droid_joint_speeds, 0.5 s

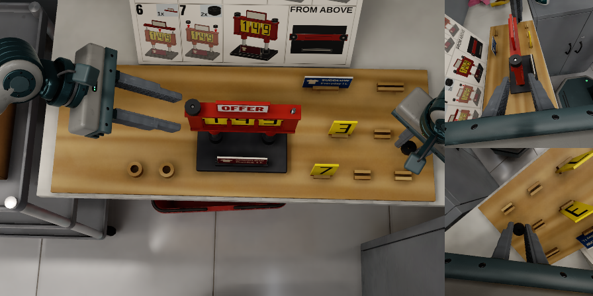R joints 82 54 -100 108 -102 76 -79, 565 -322 61, 3 -2 -100, 71 71 1, 23. L joints 66 48 -71 105 -74 57 -45, 587 95 177, 0 -74 -67, -100 0 0, 40. Torso joints 840. Base. Camera 314 -18 1040, 24 3 -97, 3 -100 -3

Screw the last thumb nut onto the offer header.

[0.30, -0.25, 0.11, 0.18, 0.18, 0.30, 0.37, 1.00, 0.00, 0.00, 0.00, 0.00, 0.00, 0.00, 0.00, 0.69, 0.000, 0.000, 0.000, 0.000]
